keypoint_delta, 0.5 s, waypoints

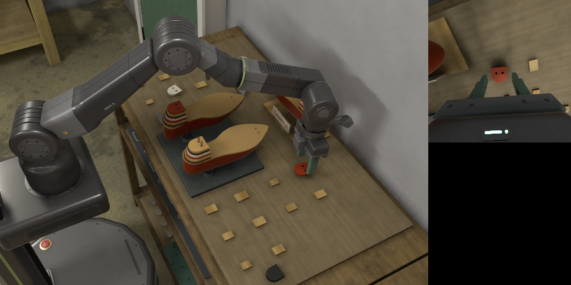R 255 1010 808, 0 100 1, 27 1 -96, 54. Base. Camera 1919, 0 76 66, 100 0 0

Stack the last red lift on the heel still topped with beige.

R498526501501500500501500500 B500500500
